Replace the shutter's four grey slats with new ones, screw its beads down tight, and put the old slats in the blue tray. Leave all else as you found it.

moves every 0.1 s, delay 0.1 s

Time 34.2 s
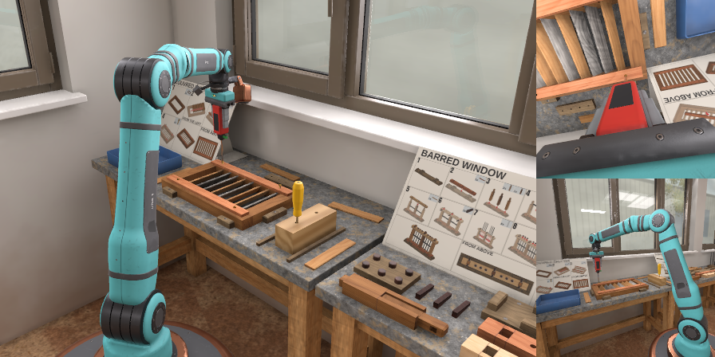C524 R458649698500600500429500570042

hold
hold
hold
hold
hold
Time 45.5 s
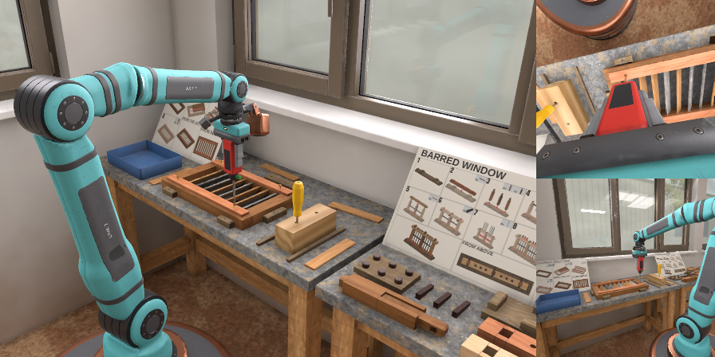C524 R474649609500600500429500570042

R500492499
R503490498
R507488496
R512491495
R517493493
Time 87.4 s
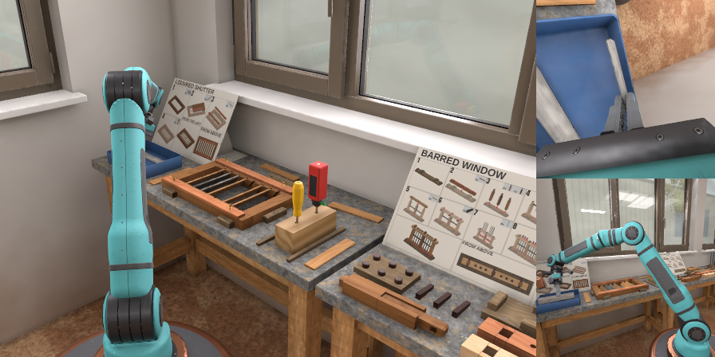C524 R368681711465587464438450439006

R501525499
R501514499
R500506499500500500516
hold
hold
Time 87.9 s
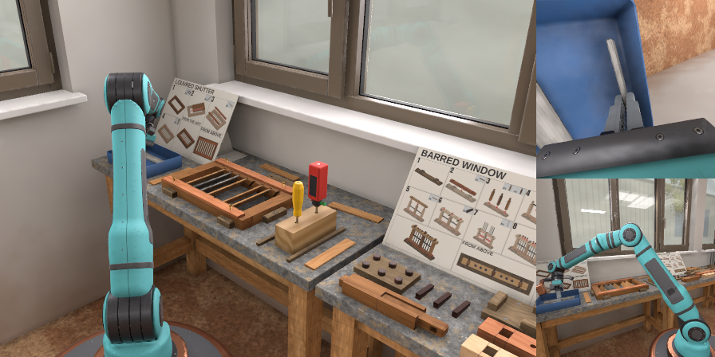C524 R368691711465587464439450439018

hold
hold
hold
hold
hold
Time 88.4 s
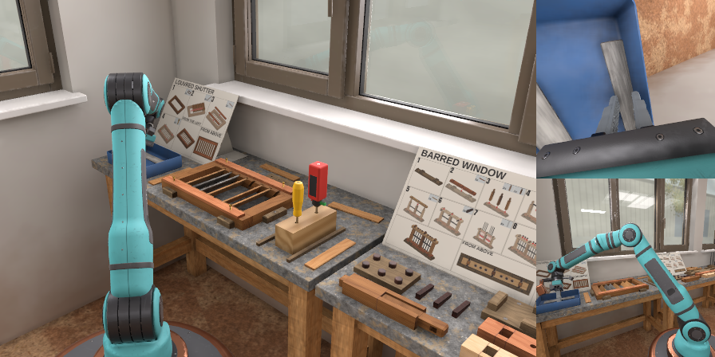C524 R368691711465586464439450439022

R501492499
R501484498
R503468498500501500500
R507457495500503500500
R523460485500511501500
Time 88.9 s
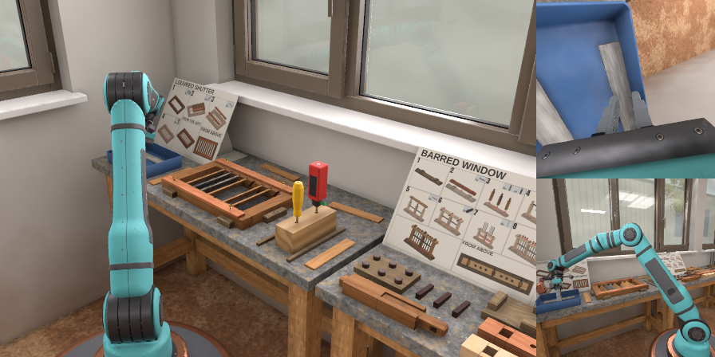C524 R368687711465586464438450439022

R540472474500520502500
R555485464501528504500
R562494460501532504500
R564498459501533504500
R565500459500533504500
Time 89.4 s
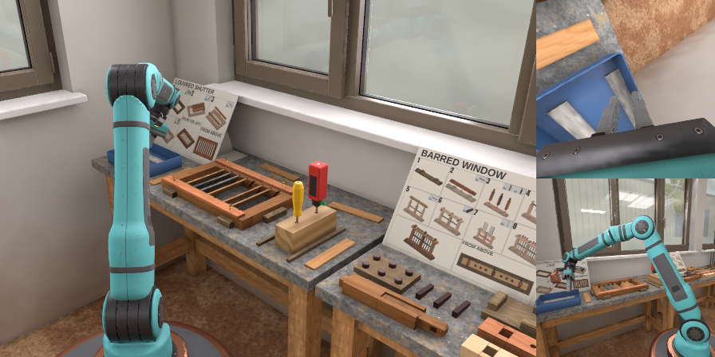C524 R386676700452585478424447461022

R566500459500533504500
R567500459500533504497
R567500459500533503500
R568500459500533503500
R568500459500533503500
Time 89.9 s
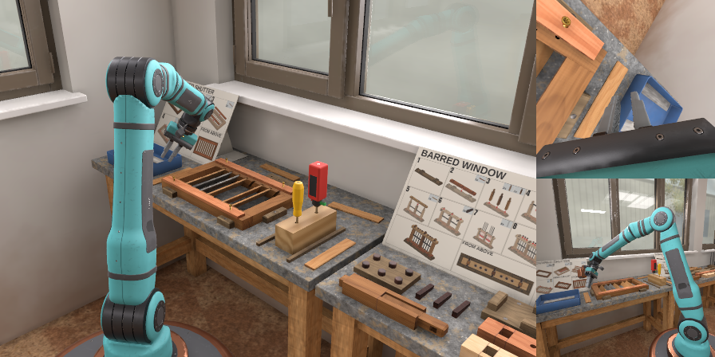C524 R413677684442582503418442498019

R568500459500533503500
R568501459500534503500
R569501459500534503500
R569500460501533503500
R567502461501532503500
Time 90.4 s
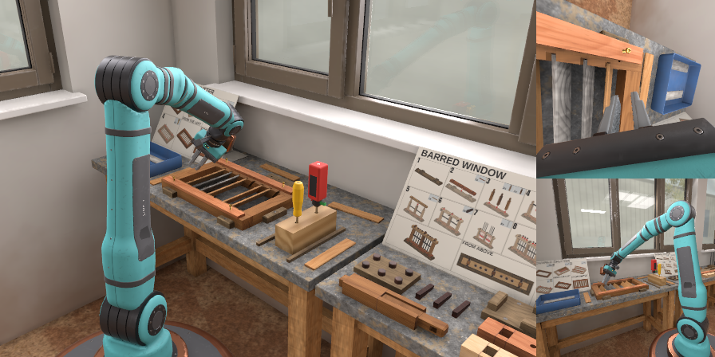C524 R438677670445579527428438532019

R555512468500526502500
R539522478500519502500
R520526490500511501500
R506523499
R499514502
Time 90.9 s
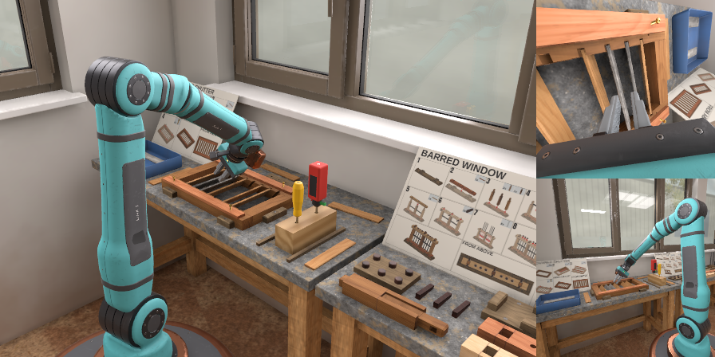C524 R458683659454576545446435553019

hold
hold
hold
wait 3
R498499500
hold
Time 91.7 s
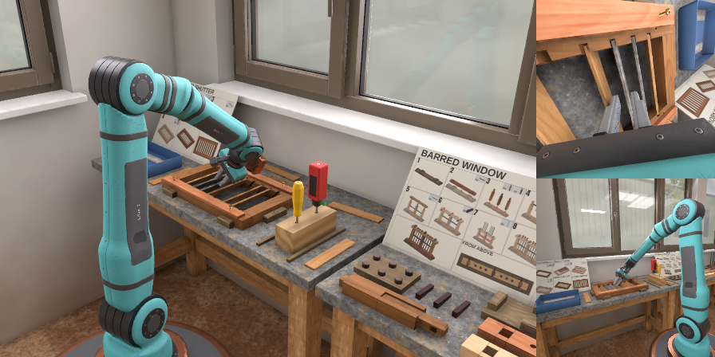C524 R458687659455576546446435554019

hold
hold
hold
R496504502
R493509505
R491513508
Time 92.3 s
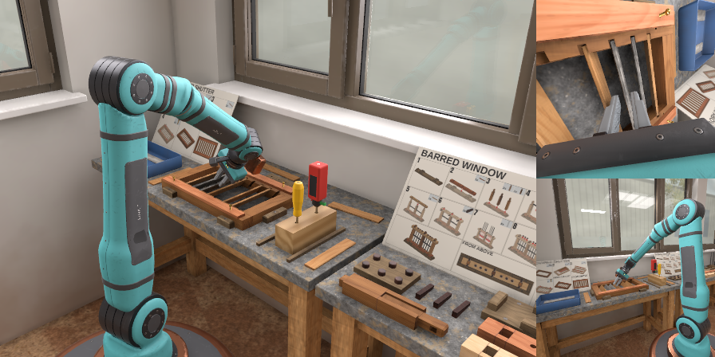C524 R457687660455576546446435554019

R490513509
R493509506
hold
R498501500
hold
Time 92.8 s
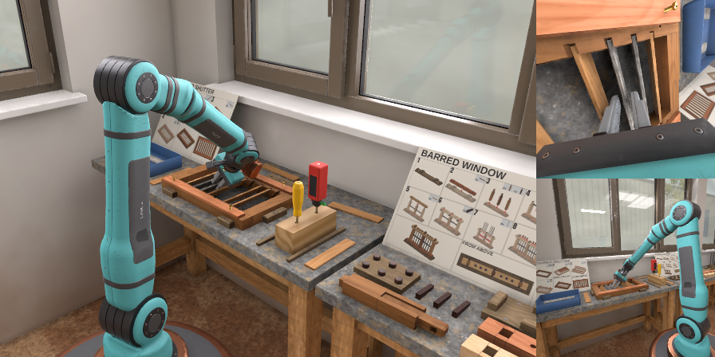C524 R455692662455576546446435554019

R499499500500500500481
hold
hold
hold
hold
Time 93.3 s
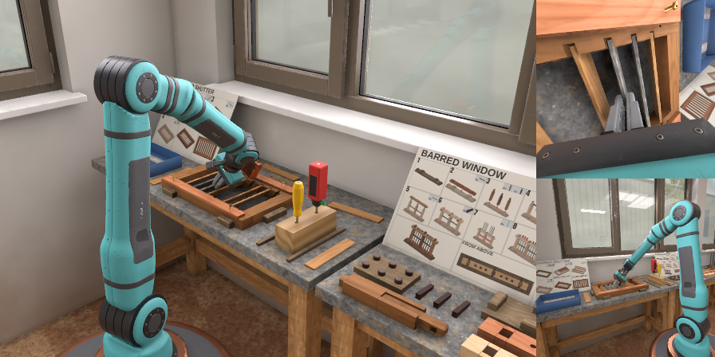C524 R455692662455576546446435554006

hold
R502494496
R506488492
R512478486
R514470484500499499500
R503465492500493499500
R485466504500486498500
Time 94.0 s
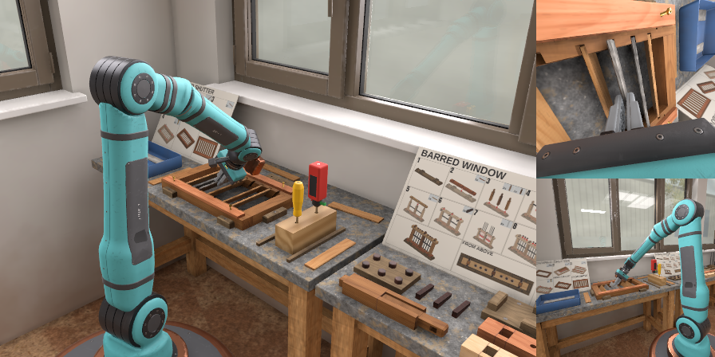C524 R458687659455576546446435554006

R464470521500478497500
R449476533500473496500
R440479541500470496500
R436481543500468497500
R435482544500468497500
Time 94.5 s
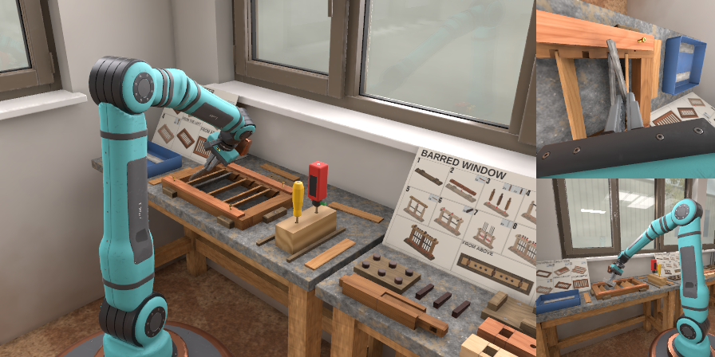C524 R445676667447579531430439537006

R435485544500468497500
R435488545500468497500
R435492545500467497500
R436498545500467497500
R436503545500467497500
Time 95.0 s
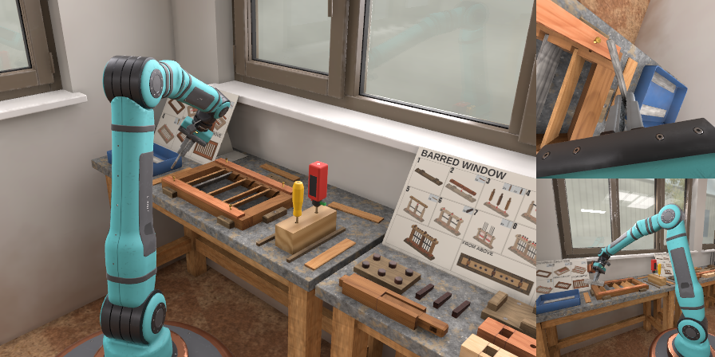C524 R419670685443582506418443502006

R437507545500467497500
R437510545500468497500
R438512545500468497500
R440513544500469497500
R445513541500471497500
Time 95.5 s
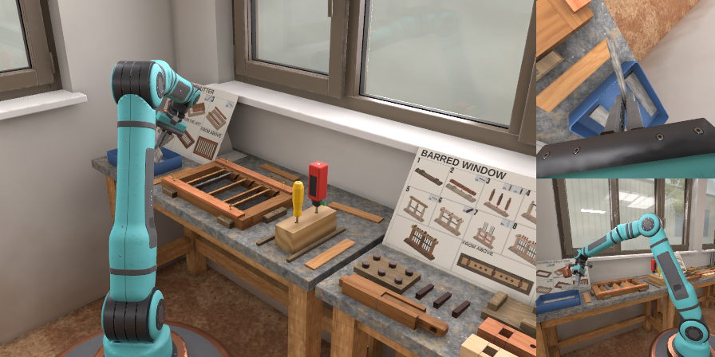C524 R394673703451585481423447465006

R452511535500474497500
R463508527500480498500
R475504518500487499500
R487501510500493500500
hold
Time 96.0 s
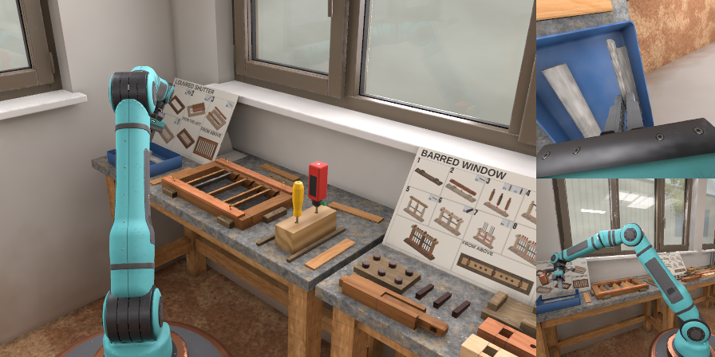C524 R376678717464587466437450441006

hold
R500499499
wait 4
R502498499
R503498499
hold
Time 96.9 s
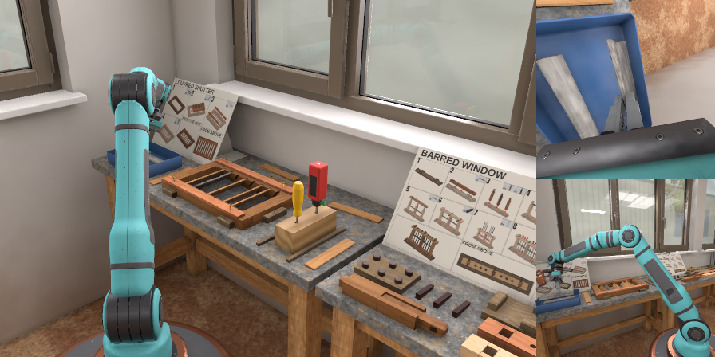C524 R374678718465587465438450439006

hold
hold
R500504499
R501511499500499500500
R501522499499499500500
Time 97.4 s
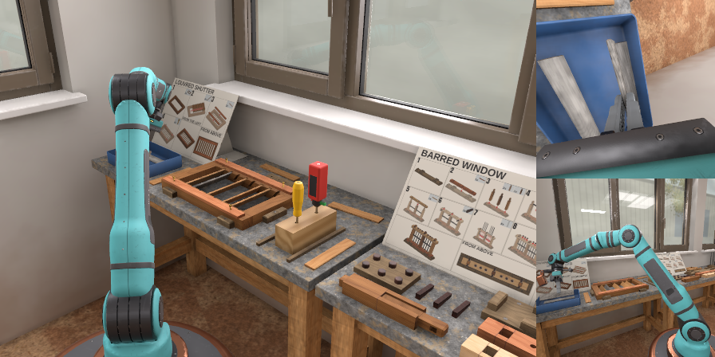C524 R375679718465587465438450439006

R501530499
R501530499
R501524499500500499500
R501513499
R500506499500500500516
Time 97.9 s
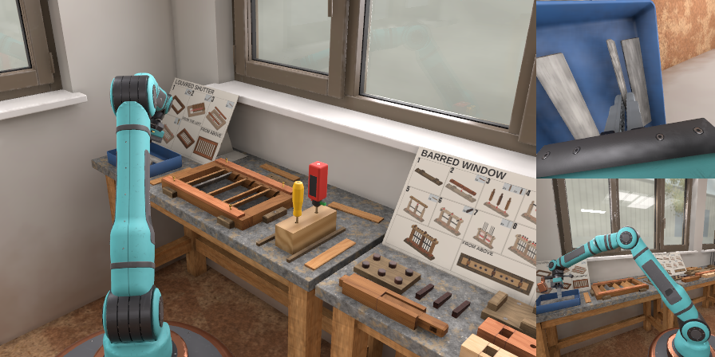C524 R375689718465586463439449439006

R500502499500500500500
hold
hold
hold
hold
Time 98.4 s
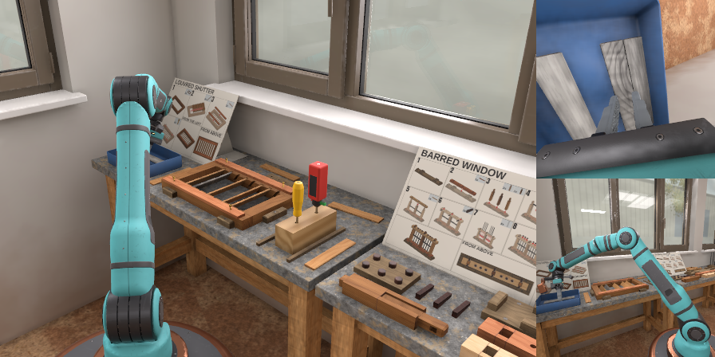C524 R375691718466586463438450439022

R501491499
R501483499
R503467498500501500500
R507456494500504501500
R522460483500513502500
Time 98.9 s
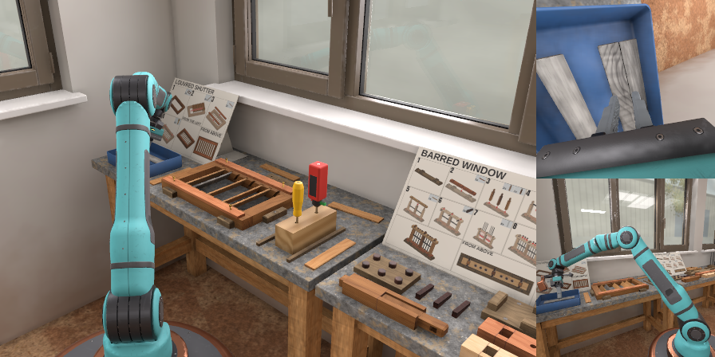C524 R375683717465586464438449440022

R538472471501523503500
R552487461501531504500
R559494456501536504500
R562498454500538504500
R564500453500538504497
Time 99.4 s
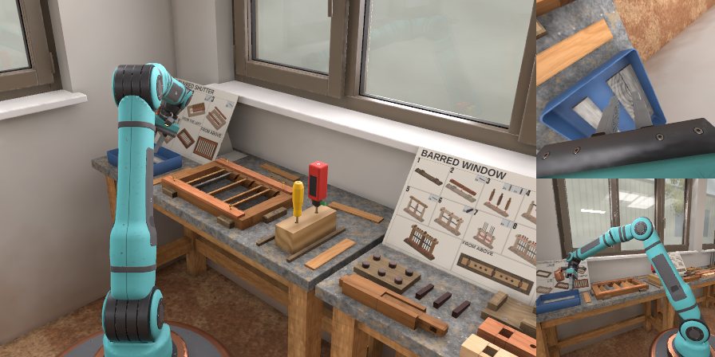C524 R392676706451585479423447464022

R565500453500538504500
R565501454501538504500
R565500454501538504500
R566500454501538504500
R566500454500538504500
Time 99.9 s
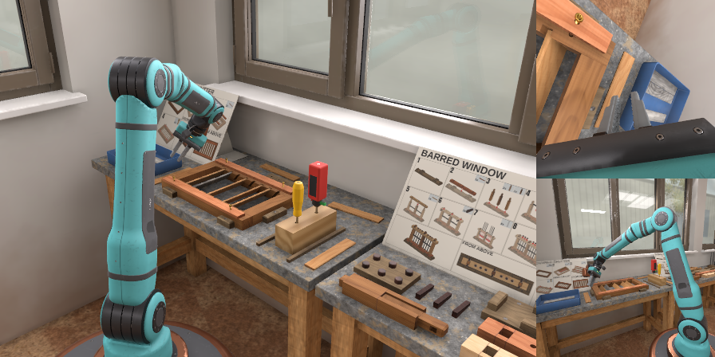C524 R418677687442581509420441508019

R567501454500538504500
R567501455500537504500
R564503456500536503500
R552512464500529502500
R537522475500522501500
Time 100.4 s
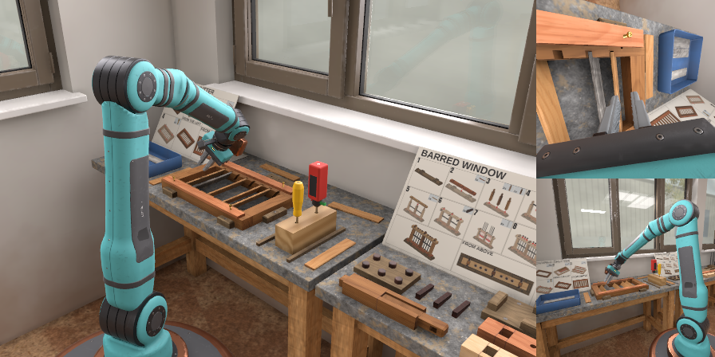C524 R445678670449577538438436546019

R519525489
R506523499500506500500
R499514502
hold
R498501500
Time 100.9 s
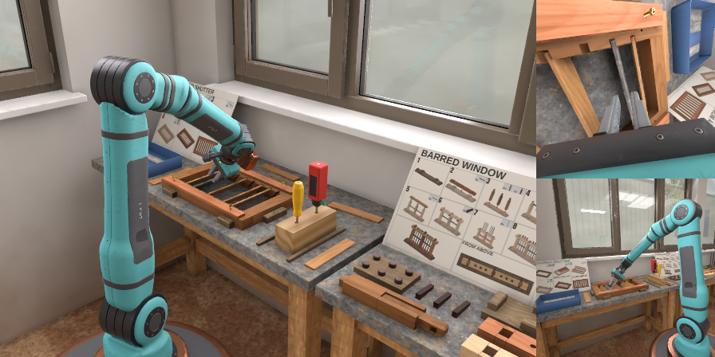C524 R451686666455576546446436555019

hold
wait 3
R498499500
hold
hold
hold
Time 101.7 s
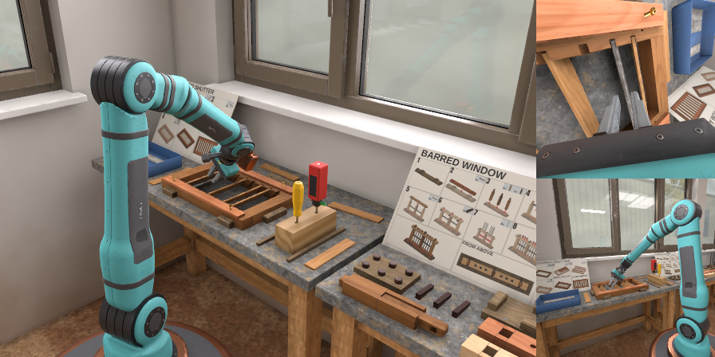C524 R451687666455577546446436555019

hold
R496504502
R493509505
R491513508
R490514509
R493510506
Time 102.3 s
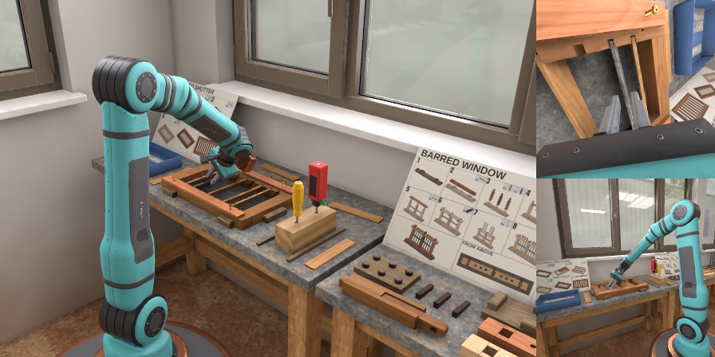C524 R449690668455577546446436555019

hold
hold
hold
R499499499500500500481
hold
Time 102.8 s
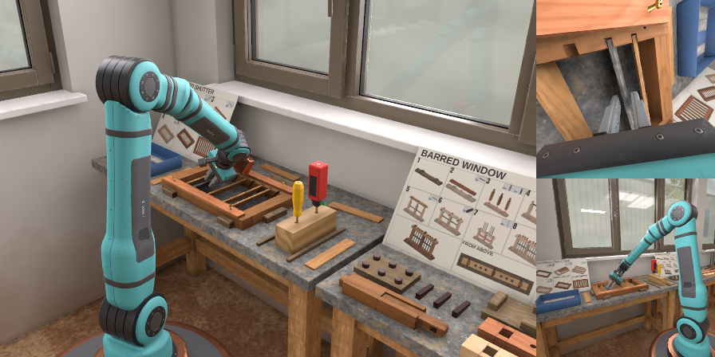C524 R448692670455577546446436555019

hold
hold
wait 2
R502493497
R506487493
R513476486
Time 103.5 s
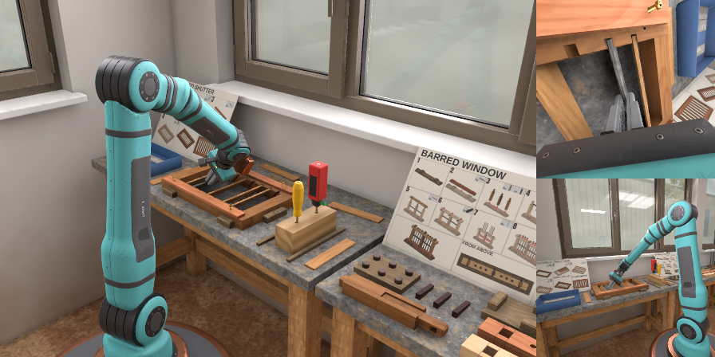C524 R448691669455577546446436555006

R515469483500499500500
R503465492500492499500
R485466508500484498500
R465470527500474496500
R451475539500469496500
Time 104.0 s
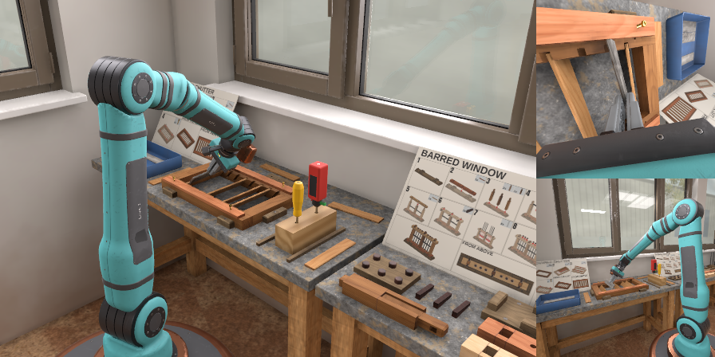C524 R447678668451578539438437547006

R443478546500465496500
R439479548500464497500
R438482550500463497500
R437486550500463497500
R438492551500463496500
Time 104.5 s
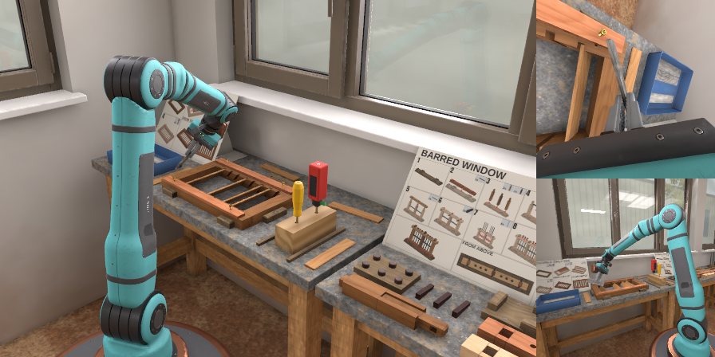C524 R426671686443581514420441515006

R438497551501463496500
R439504551501463496500
R440509551500463496500
R441513550500464496500
R443514549500465497500
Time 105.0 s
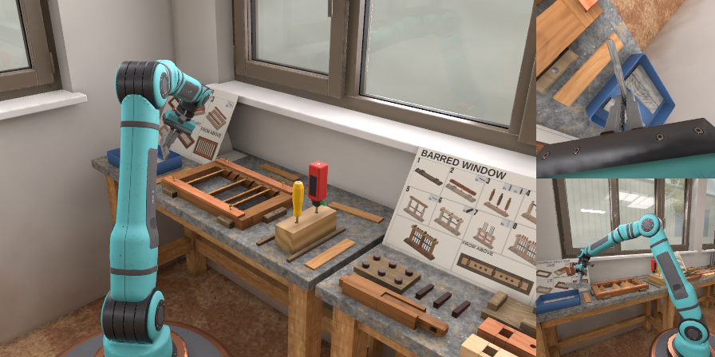C524 R402672706449585485420447472006

R448514545500468497500
R456512539500472497500
R467508529500479498500
R478505519500485499500
R488502510
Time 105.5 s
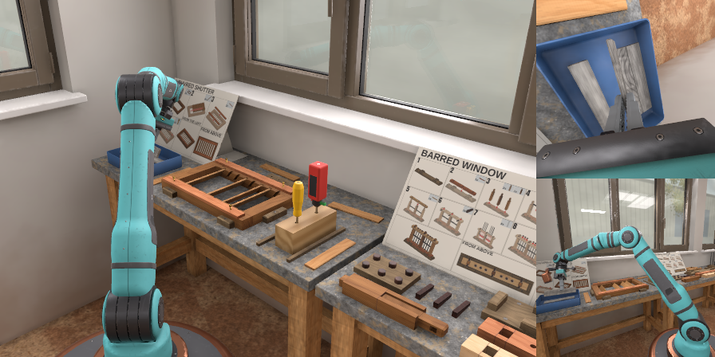C524 R382678723463587466436450441006

hold
hold
hold
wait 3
R502498498
R503498498
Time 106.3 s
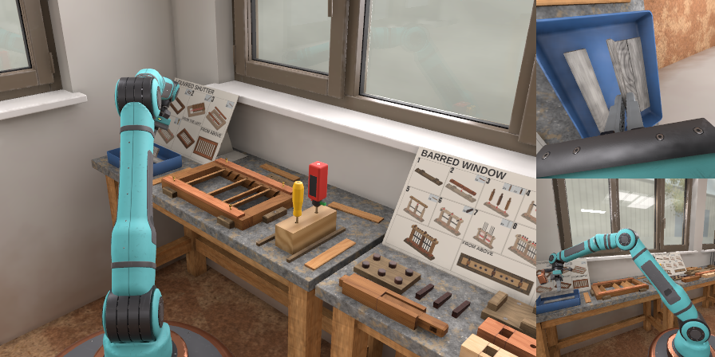C524 R381678725464587465438450439006

hold
hold
hold
R500504500
R501510500
R501522500
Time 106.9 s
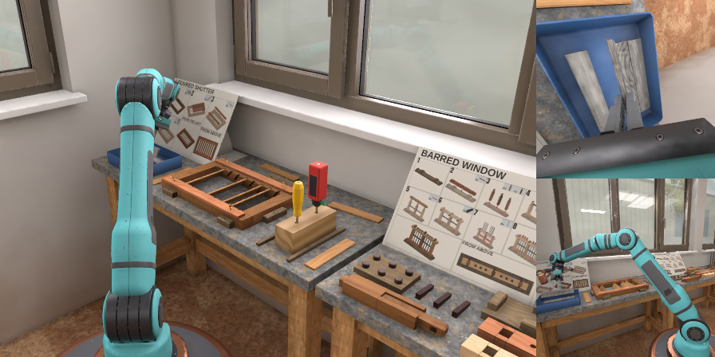C524 R381678724464587465438450439006

R501530499499499500500
R501530499
R500524499
R501514499
R501506499501500500516
